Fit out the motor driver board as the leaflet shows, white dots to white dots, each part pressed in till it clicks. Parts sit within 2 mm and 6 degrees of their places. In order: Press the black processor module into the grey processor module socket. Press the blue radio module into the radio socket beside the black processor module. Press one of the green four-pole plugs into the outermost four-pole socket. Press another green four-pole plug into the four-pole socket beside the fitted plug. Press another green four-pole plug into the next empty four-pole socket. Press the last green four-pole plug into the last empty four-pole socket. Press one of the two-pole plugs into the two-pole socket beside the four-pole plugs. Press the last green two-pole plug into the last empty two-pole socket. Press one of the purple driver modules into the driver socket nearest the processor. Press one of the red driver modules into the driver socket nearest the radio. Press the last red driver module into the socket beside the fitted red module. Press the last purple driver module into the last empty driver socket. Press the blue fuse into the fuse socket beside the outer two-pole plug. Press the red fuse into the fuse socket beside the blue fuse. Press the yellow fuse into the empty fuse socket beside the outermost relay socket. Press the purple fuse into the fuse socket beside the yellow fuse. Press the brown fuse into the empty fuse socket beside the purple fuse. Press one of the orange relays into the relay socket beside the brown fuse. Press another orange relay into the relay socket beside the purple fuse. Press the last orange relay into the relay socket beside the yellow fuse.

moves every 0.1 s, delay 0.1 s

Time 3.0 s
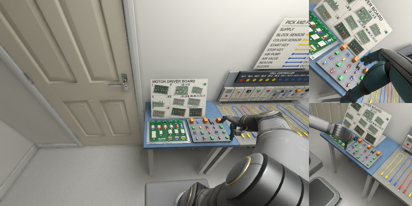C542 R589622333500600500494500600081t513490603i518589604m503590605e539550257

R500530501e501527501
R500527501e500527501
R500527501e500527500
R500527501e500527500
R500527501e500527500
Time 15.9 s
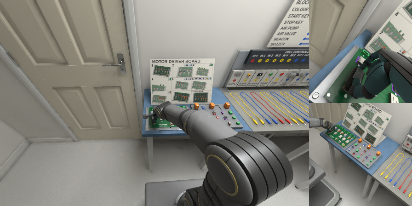C542 R497631359482598503497496600015t515520590i514559592m505537556e533550266

R501511500
R501509500
hold
hold
R501504500
R501501500i500496500
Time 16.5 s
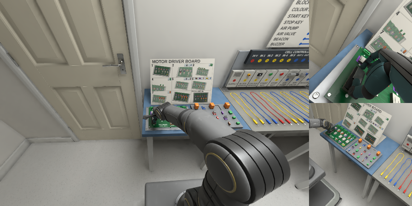C542 R497632359481598504497496600015t514520590i514559590m505537556e533550267

R501500500t500501500i500499500
R501500500t500499500i500501500
R501500500t500498500
Rt500497500i500502500
Rt500497500i500503500
Rt500497500
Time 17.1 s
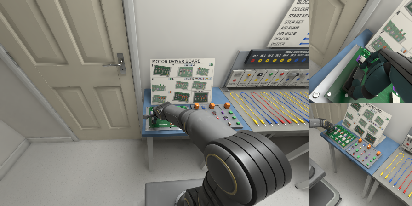C542 R497631358482598503497496600017t514518590i514560591m505537556e533550266

Rt499498500i499503500m500500503
Rm500500505
R500497501t500505501i500496501m500500506
R500492500i500496501
R501481501t500504500i500496500
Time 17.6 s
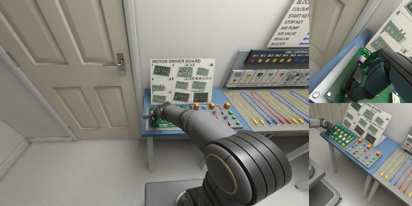C542 R497631358482598503497496600021t514516590i514562591m505536561e533550266

R502469501t500503500i500497500
R512461504500500499500
R527460509501500498500t500498500
R545466514501500497500t500500499i500497499m500500498
R557476518501500496500t500499500i500499500m500501500
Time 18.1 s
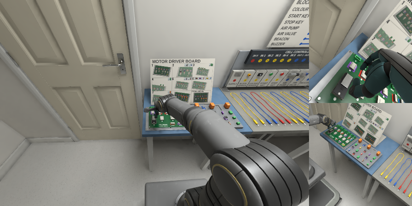C542 R500619359483598503497496600013t514521591i514557592m505536562e534550261

R563485520501500496500t500502499i500497499m500500499
R566492521501500496500t500501500i500501500m500500501
R567497522501500496500
R567500522501501496500
R567503522502501496500
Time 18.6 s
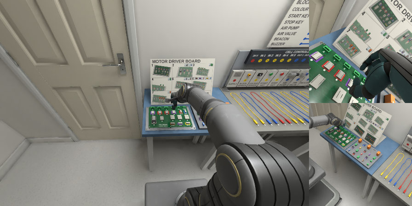C542 R528613368488599505496495600013t514522590i514557591m505537562e537550265

R567505521502501496500
R567507521502500495500
R566509521501500495500
R565512521501500496500
R564516521501500496500
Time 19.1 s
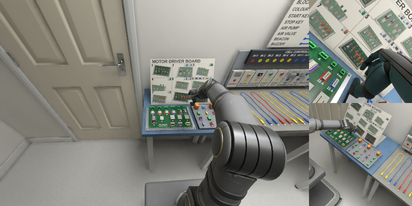C542 R553615377494600507497493600013t514522590i514557591m505537562e539552274

R559520518502501496500
R549523516502501496500
R535524511
R519521506
R508516502
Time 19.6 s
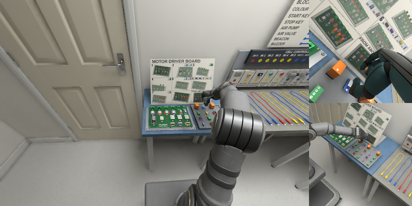C542 R578622388499600508496492600013t514522590i514557591m505537562e547556291

hold
hold
hold
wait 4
R499500500
hold
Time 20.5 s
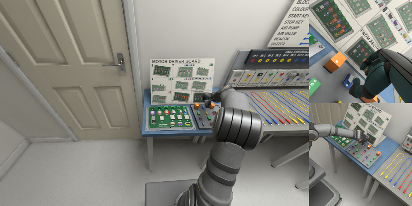C542 R580626388499600509496491600013t514522590i514557591m505537562e548557293

hold
hold
hold
R500505500
R501510500
R501515501500499500500
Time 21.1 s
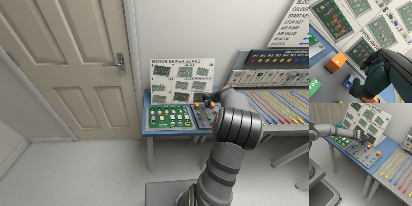C542 R580626388499600509496491600013t514522590i514557591m505537562e548557293

R501515501
R500513501
R500509500
R500505500
hold
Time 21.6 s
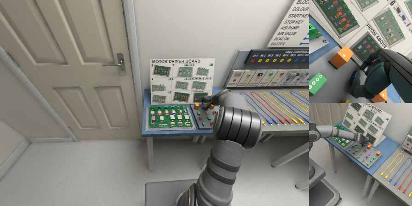C542 R580632388499600509496491600013t514522590i514557591m505537562e550558295

hold
Rt501502500i500498500
Rt501505500i501496500
hold
Ri500496500
Ri500496500
Rt499497500i500496500
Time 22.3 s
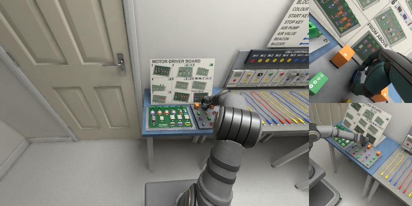C542 R580632388499600509496491600007t515525590i515553591m505537562e550558295

Ri500496500
Rt500500499i500499500
Rt500501500m500500498
Rt500502500
Rt500502500i500499499m500500498
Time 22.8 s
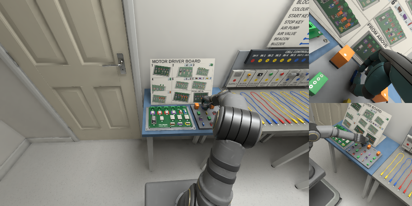C542 R580632388499600509496491600007t514524590i515550591m505537562e550558295

Rm500500498
hold
hold
R500499500
R500497500
